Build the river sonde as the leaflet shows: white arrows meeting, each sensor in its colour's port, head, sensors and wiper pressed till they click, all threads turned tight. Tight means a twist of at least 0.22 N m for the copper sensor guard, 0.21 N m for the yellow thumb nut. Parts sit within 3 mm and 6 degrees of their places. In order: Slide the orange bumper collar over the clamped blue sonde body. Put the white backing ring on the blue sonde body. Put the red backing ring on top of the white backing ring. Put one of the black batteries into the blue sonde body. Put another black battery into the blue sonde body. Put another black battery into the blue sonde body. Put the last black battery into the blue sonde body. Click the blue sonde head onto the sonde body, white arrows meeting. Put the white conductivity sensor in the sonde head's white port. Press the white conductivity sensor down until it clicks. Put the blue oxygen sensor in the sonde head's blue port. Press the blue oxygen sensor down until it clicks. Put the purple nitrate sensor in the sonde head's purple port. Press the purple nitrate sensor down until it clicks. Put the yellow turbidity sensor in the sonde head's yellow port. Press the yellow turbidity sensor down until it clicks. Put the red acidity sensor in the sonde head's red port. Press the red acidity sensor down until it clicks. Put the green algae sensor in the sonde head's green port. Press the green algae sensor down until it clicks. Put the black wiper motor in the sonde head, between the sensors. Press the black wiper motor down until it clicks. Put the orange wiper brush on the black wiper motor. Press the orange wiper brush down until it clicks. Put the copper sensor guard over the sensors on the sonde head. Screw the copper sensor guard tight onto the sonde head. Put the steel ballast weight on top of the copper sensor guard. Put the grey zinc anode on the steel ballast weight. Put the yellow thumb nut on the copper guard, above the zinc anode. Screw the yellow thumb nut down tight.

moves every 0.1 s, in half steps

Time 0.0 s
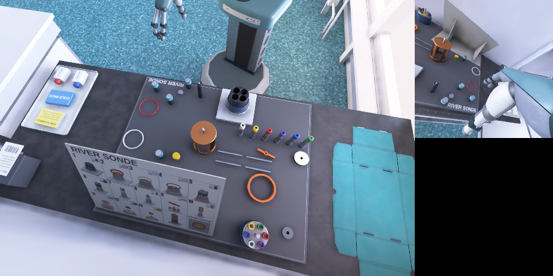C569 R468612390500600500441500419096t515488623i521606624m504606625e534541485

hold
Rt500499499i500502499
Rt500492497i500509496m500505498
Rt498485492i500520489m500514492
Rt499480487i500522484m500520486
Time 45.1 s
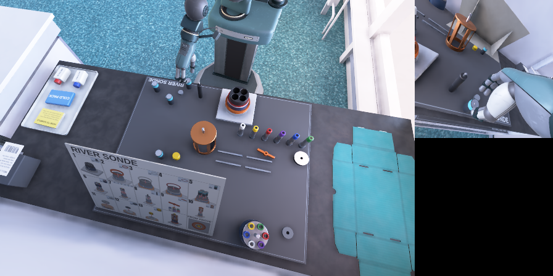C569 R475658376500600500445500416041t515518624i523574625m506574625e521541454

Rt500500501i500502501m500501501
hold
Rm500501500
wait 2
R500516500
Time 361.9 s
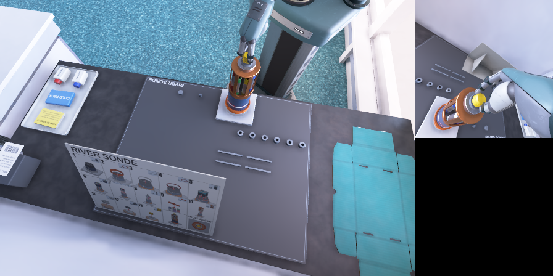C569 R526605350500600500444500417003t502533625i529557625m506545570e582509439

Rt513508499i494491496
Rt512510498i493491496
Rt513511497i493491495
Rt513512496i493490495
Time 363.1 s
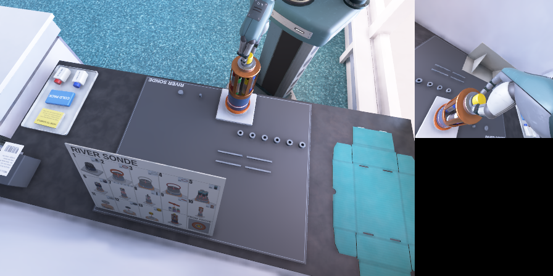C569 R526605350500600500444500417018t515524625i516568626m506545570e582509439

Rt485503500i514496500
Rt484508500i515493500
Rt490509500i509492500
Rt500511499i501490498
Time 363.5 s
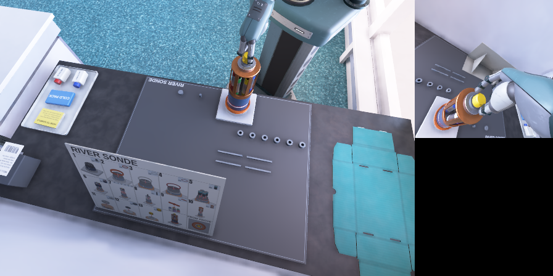C569 R526605350500600500444500417007t498531625i531561626m506545570e582509439

Rt509514498i494487496
Rt512514498i493486496
R500500500t513508499i494490497
Ri494490496
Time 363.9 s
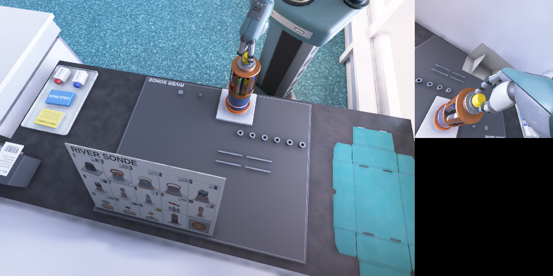C569 R526605350500600500444500417003t502534625i529558626m506545570e582509439

Rt513508498i493490495
Rt513510497i493490495
Rt514511497i493490496
Rt514512496i493489495
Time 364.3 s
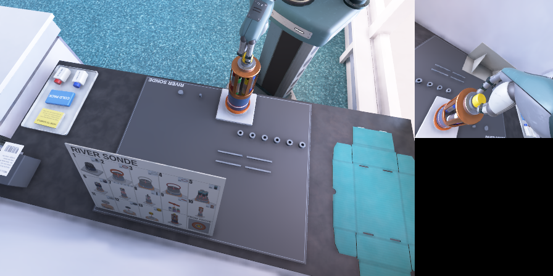C569 R526605350500600500444500417009t506530625i523562626m506545570e582509439

Rt514513496i494488496
Ri495487496
Rt511516496
Rt504499500i497502500
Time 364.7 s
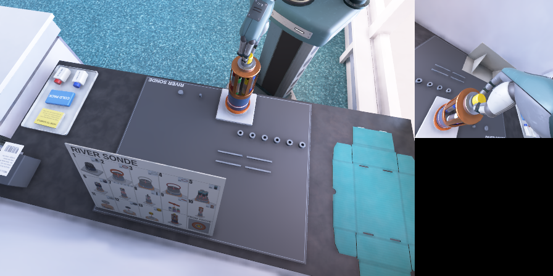C569 R526605350500600500444500417012t516528625i515565626m506544570e582509439

Rt502496500i499504500
Rt499496499
Rt494497499i505502499
Rt487501500i512498500
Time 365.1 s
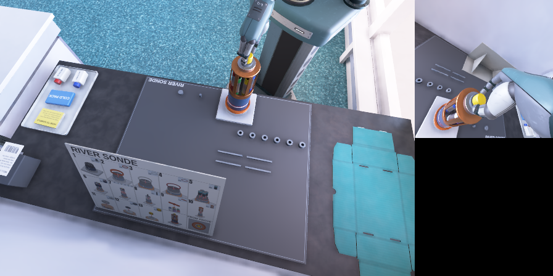C569 R526605350500600500444500417018t513524624i518568626m506545570e582509439

Rt483506500i515494500
Rt487509500i513492500
Rt496510500i505491499
Rt505513499i496488497
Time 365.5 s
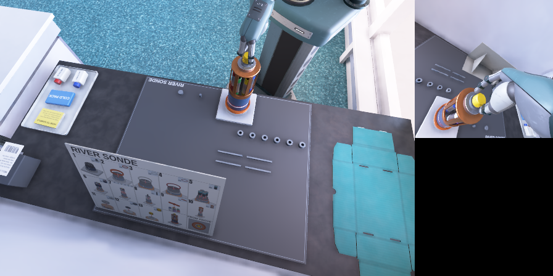C569 R526605350500600500444500417005t499532625i532559625m506545570e582509439

Rt511514499i492486496
Rt513509500i493490497
Rt513508499
Ri494491496
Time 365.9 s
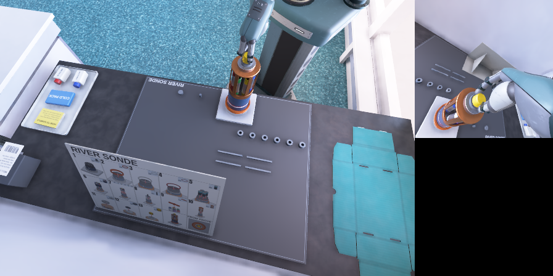C569 R526605350500600500444500417005t503532625i528558626m506545570e582509439

Rt512510497i493490495
Rt513511496i493490495
Rt513512496i493490495
Rt512513496i494488496
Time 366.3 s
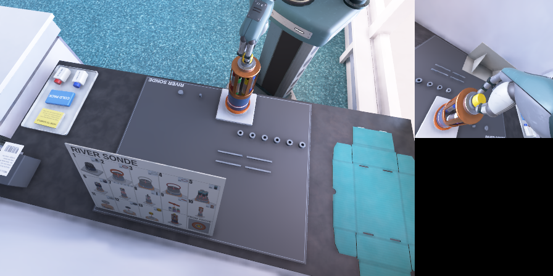C569 R526605350500600500444500417010t510529625i521563625m506545570e582509439

Rt511514496i495487496
hold
Rt504499500i498501500
Rt502496500i499504500
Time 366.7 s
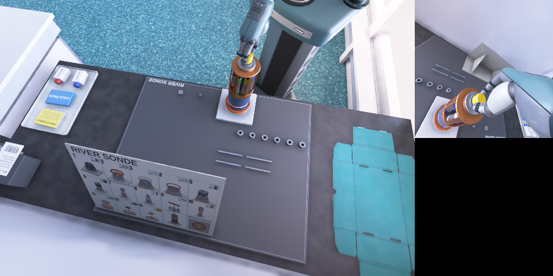C569 R526605350500600500444500417013t516527625i515565626m506545570e582509439

Rt501495500i499505500
Rt497497499i503503499
Rt489500499i509500499
Rt484505500i514496500
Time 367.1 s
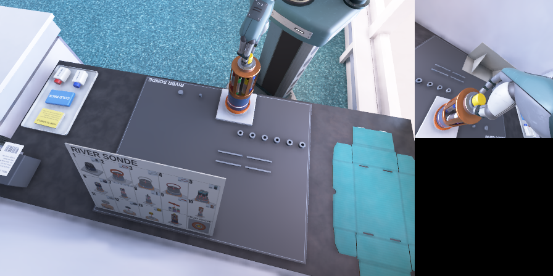C569 R526605350500600500444500417017t510524624i521568625m506545570e582509439

Rt484508500i514493500
Rt492509500i508492500
Rt502512499i499489498
Rt510514499i493486497
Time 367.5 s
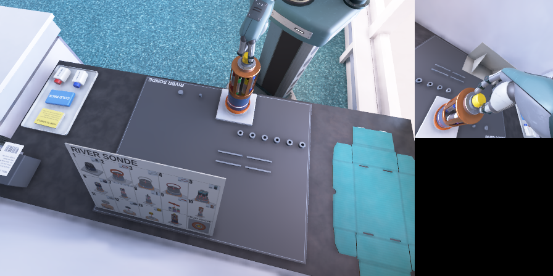C569 R526605350500600500444500417003t500534625i530558625m506545570e582509439

Rt511513498i492486496
Rt512508499i494490497
Rt512508499i494491496
Rt513509498i494491496
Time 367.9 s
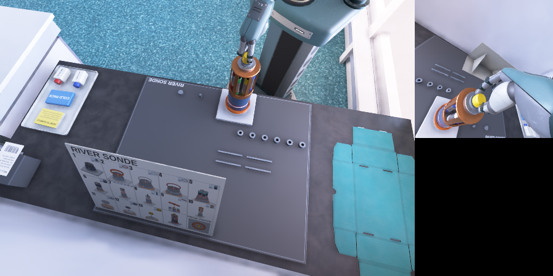C569 R526605350500600500444500417005t503532625i527559626m506545570e582509439

Rt513510497i493491495
Rt513511496i493490495
Rt513512496i494489495
Rt512514496i495488496
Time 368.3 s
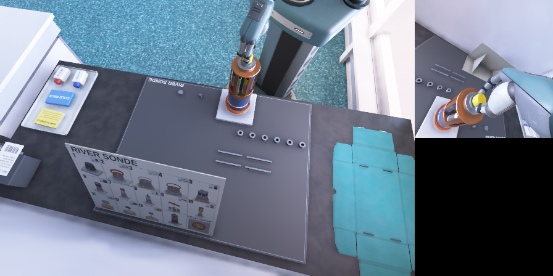C569 R526605349500600500444500417011t511528625i520563625m506545570e582509439

hold
Rt508516495
Rt503498499i498503500
Rt502495500i499505500
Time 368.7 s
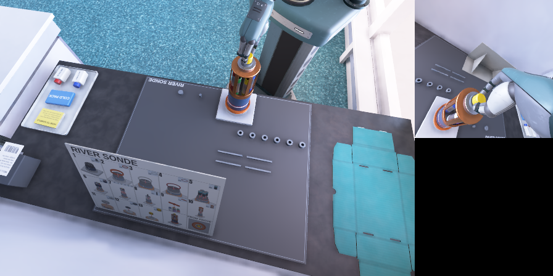C569 R526605350500600500444500417013t516527625i515565626m506545570e582509439

Rt499495500i500505500
Rt492498500i506502500
Rt486503500i513498500
Rt483507500i515493500
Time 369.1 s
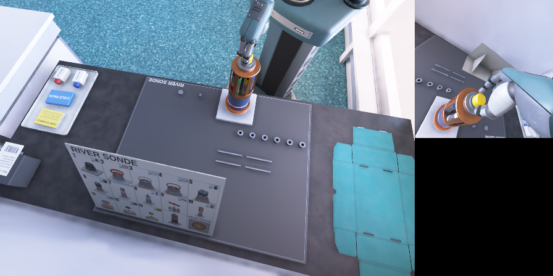C569 R526605350500600500444500417016t506525625i524568626m506545570e582509439

R500502500t489509500i511492500
Rt498510500i502490499
Rt507513499i495487497
Rt511514498i492486496
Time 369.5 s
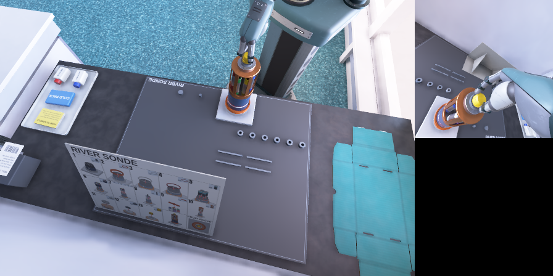C569 R526605350500600500444500417002t500534625i530558625m506545570e582509439

Rt513509499i494490497
hold
Rt513508499i494491496
Rt513510497i493490495
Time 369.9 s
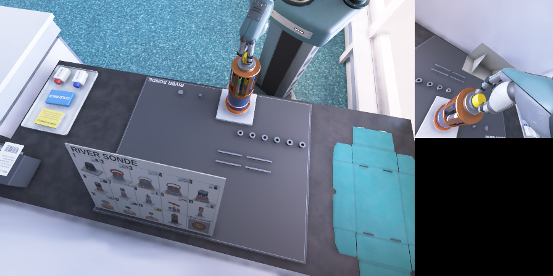C569 R526605350500600500444500417005t503532625i527559626m506545570e582509439

Rt514511497i493490495
Rt514512496i493489495
Rt513513496i494488496
Rt512514495i495487495
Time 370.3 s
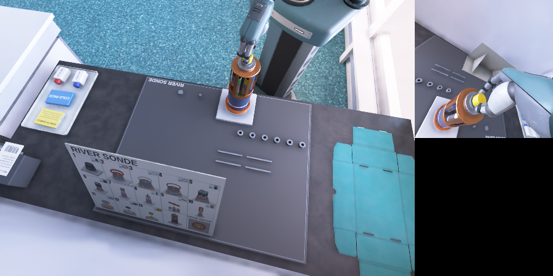C569 R526605349500600500444500417011t511528625i519564626m506545570e582509439

Rt510515495
Rt505499500i498501500
Rt503496500i499504500
Ri499505500
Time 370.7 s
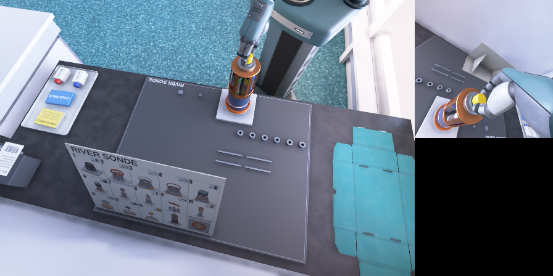C569 R526605350500600500444500417015t516525625i515567626m506545570e582509439

Rt496497500i504503500
Rt488501500i510499500
Rt483505500i515494500
Rt485508500i514492500
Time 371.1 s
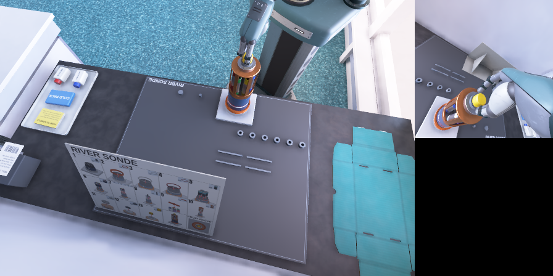C569 R526605350500600500444500417014t503526625i527565626m506545570e582509439

Rt494510499i506491499
Rt504512499i497489498
Rt511514498i492486496
Rt513509500i493489497
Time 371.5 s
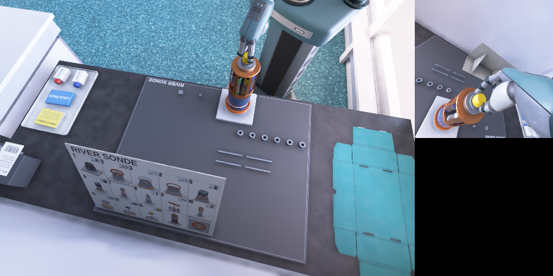C569 R526605350500600500444500417002t501534624i529558625m506545570e582509439

Rt512508499
Rt513509499i494490496
Rt512510497i493490495
Rt513511497i493490495
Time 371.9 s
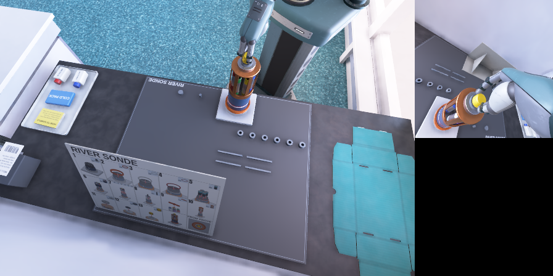C569 R526605350500600500444500417007t505531625i526560626m506545570e582509439

Rt513512496i493489495
Rt513513496i494488495
Rt512514495i495487495
Rt510516495i496486495
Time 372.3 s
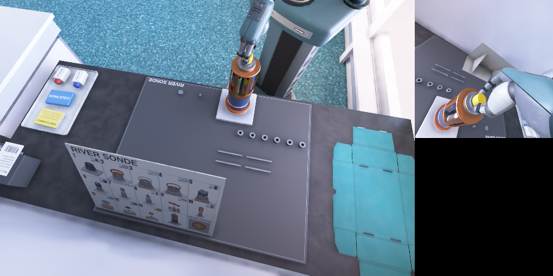C569 R526605350500600500444500417012t514527625i518564626m506545570e582509439

Rt504500500i496501500
Rt502498500i498503500
Rt501496500i499505500
Rt498497500i502503500
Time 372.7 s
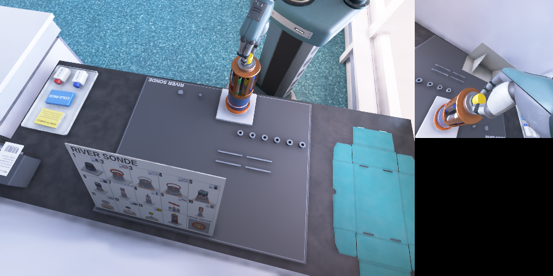C569 R526605350500600500444500417017t516525625i515568626m506545570e582509439

Rt491499500i508501500
Rt485504500i514496500
Rt484508500i515493500
Rt490509499i509492499
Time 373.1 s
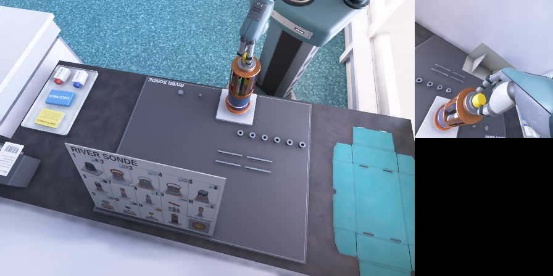C569 R526605350500600500444500417011t500528625i530564626m506545570e582509439

Rt500511499i501490498
Rt509513499i494487497
Rt511513498i492486496
Rt513508499i494490497
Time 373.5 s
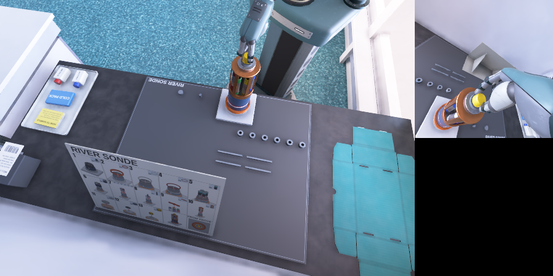C569 R526605350500600500444500417002t501534625i529557625m506545570e582509439

Ri494491497
Rt513508498i494491496
Rt513510498i493491496
Rt513511497i493490495
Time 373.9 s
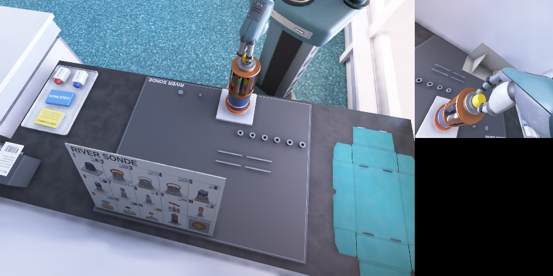C569 R526605350500600500444500417007t506530625i525560626m506545570e582509439

Rt513512496i493490495
Rt512514495i494488495
Rt511515496i496487496
Rt509515495
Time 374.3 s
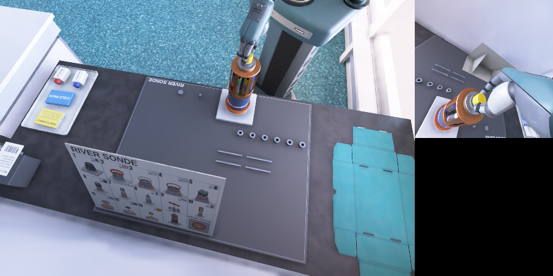C569 R526605350500600500444500417011t514528625i516564625m506544570e582509439

Rt503499499i498502500
Rt501495500i499505500
Ri500505500
Rt494497500i505503500
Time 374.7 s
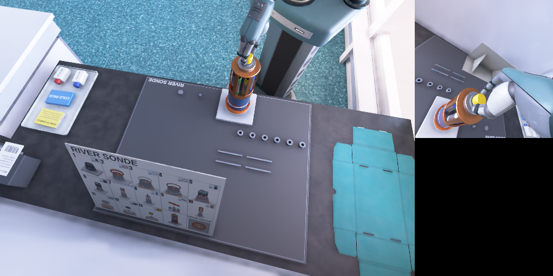C569 R526605350500600500444500417017t516524625i515568626m506545570e582509439

Rt487502500i512499500
Rt483506500i515494500
Rt487509500i513492500
Rt496510500i505491499
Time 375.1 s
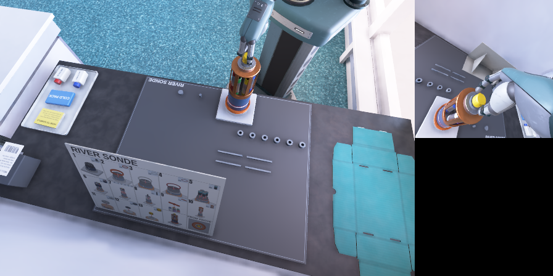C569 R526605350500600500444500417009t499529625i531562626m506545570e582509439

Rt506513499i497488497
Rt511514498i492486496
Rt513509499i493490497
hold
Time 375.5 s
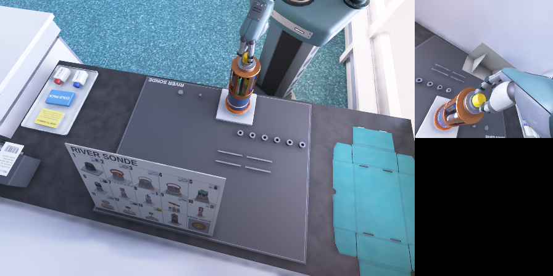C569 R526605350500600500444500417003t502533625i529558625m506545570e582509439

Rt513508498i494491496
Rt513510498i494490496
Rt513511497i493490496
Rt514512496i493490495
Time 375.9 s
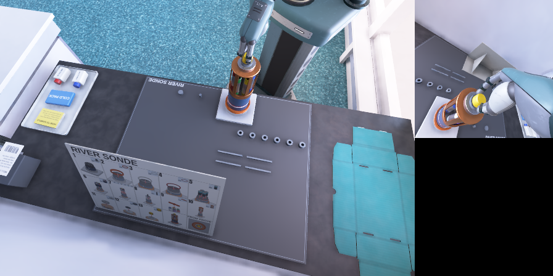C569 R526605349500600500444500417008t506530625i524561626m506545570e582509439

Ri493489496
Rt513514495i495488495
Ri497487496
Rt505500500i497502500
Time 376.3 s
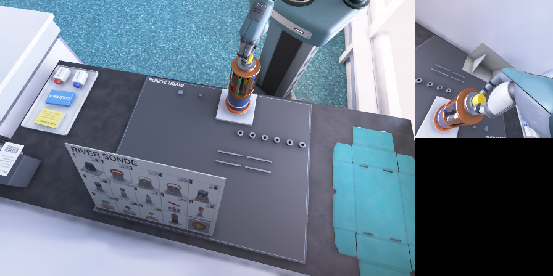C569 R526605349500600500444500417012t514528625i516564626m506545570e582509439

Rt504497500i498504500
Rt503496500i499505500
Rt498497500i503503500
R498500501t490500500i509500500
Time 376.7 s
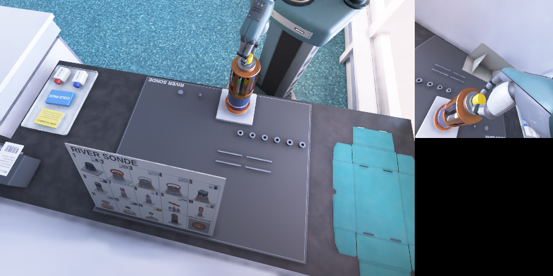C569 R526605350500600500444500417018t515524625i517568626m506545570e582509439

Rt484504500i514496500
Rt484508500i514493500
Rt492509499i508492499
Rt502512499i499489498
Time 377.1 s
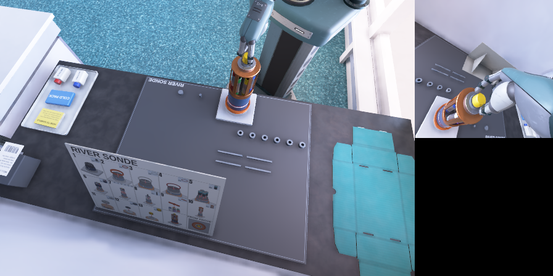C569 R526605350500600500444500417006t499532625i532561625m506545570e582509439

Rt510514498i493486496
Rt511513498i492486496
Rt512508500i494490497
Rt512508499
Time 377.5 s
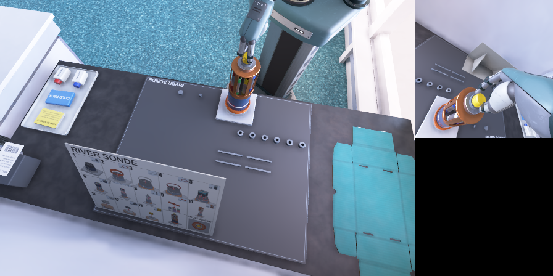C569 R526605350500600500444500417003t501534625i528558626m506545570e582509439

Rt514508499i494491496
Rt514509497i493490495
Rt515510497i492490495
Rt515512496i493489495
